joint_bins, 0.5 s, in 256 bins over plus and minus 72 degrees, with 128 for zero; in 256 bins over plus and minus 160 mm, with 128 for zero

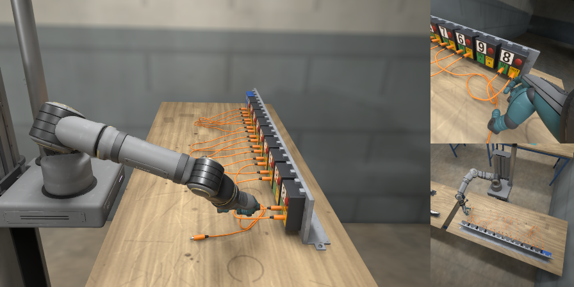R joints 75 63 64 80 -15 51 -20, 527 -168 928, -14 52 -84, 99 9 -11, 24, tips 13 14 91, 13 65 91, 6 36 62. Torso joints 540. Base. Camera 440 -879 1422, 4 92 -40, 100 -3 3

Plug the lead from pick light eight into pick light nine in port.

92 150 128 63 117 198 63 77 128 128 128 128 128 128 128 128 128 128 128 128 128
